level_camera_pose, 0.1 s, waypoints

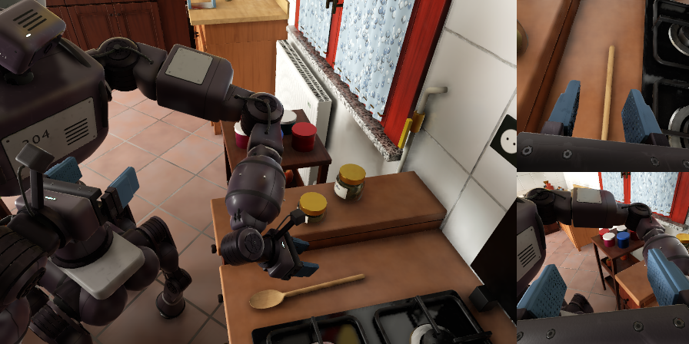R -240 346 391, 28 7 96, 96 -4 -28, 94. L 106 662 466, 80 56 23, 25 4 -97, 50. Camera 776, 0 65 76, 100 0 0
R440586348528507596596496472094 L527666367580556523525504403050

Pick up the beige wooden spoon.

L524673360580556523527501404050
